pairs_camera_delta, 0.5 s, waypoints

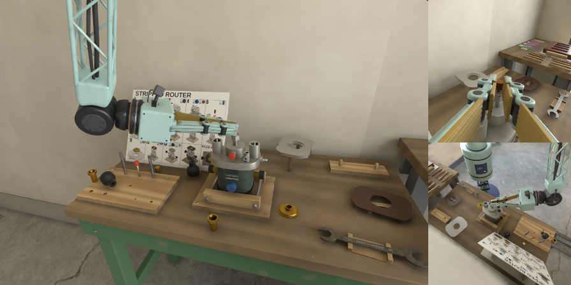R 40 -42 692, 95 9 29, 22 44 -87, 12. Base. Camera 1276, -6 -89 -45

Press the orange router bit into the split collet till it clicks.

rotation rx=+0.5 ry=+0.0 rz=-0.1 grip=+14 | base forward=+0 left=+0 turn_left=+0.0
